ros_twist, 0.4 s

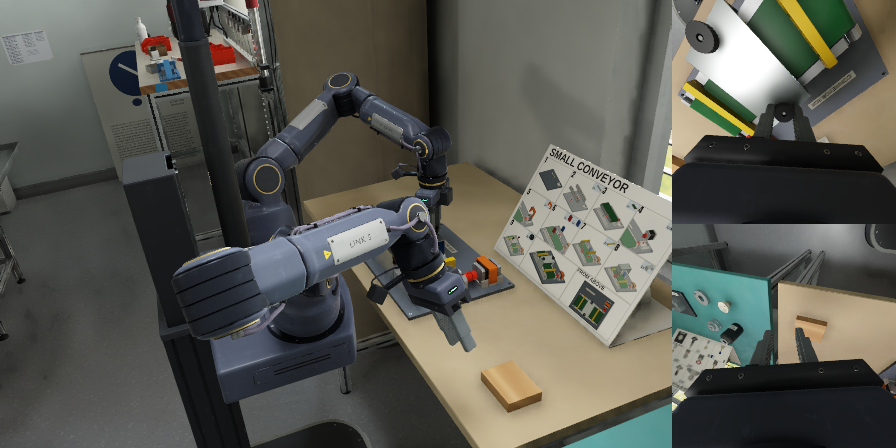R 257 -412 187, 28 -32 -91, -12 93 -36, 32. L 451 53 109, 0 0 -100, 75 66 0, 26. Base. Camera -95 -1020 789, 24 85 -47, 94 -32 -11

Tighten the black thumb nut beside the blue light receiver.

right_twist: {linear: {x: 0.000, y: 0.000, z: 0.000}, angular: {x: 0.00, y: 0.00, z: 0.00}}
right_gripper: {position: 0.032}
left_twist: {linear: {x: -0.002, y: -0.001, z: 0.000}, angular: {x: 0.00, y: -0.02, z: -0.06}}
left_gripper: {position: 0.041}
cmd_vel: {linear: {x: 0.000, y: 0.000}, angular: {z: 0.000}}
